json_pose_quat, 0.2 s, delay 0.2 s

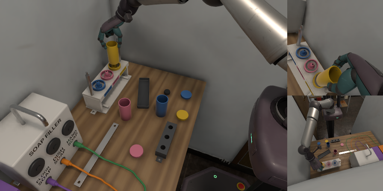R 752 -227 225, 0 0 -100, 90 43 0, 43, tips 15 16 124, 23 74 125, 6 74 125, -10 42 56, -22 41 51. Base. Camera 309 440 735, 27 -63 -73, -92 -39 0
{"arm": {"position": [0.752, -0.227, 0.225], "rotation": [0.001, -0.534, -0.845, -0.001], "gripper": 0.043, "thumb": [0.015, 0.016, 0.124], "index": [0.023, 0.074, 0.125], "middle": [0.006, 0.074, 0.125], "ring": [-0.010, 0.042, 0.056], "little": [-0.022, 0.041, 0.051]}, "base": [0.000, 0.000, 0.000]}

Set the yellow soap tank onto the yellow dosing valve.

{"arm": {"position": [0.753, -0.226, 0.212], "gripper": 0.029, "thumb": [0.018, 0.047, 0.117], "index": [0.022, 0.058, 0.121], "middle": [0.005, 0.058, 0.120], "ring": [-0.010, 0.043, 0.056], "little": [-0.021, 0.041, 0.051]}}
